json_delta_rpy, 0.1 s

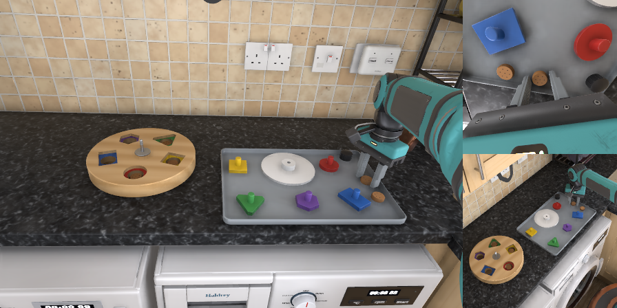R 640 -207 20, 0 0 -100, 91 41 0, 37. Camera 49 201 476, 83 -8 -55, -7 -100 5

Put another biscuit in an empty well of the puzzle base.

{"arm": {"position": {"x": 0.0, "y": -0.3, "z": 0.3}, "grip": 0.23}}
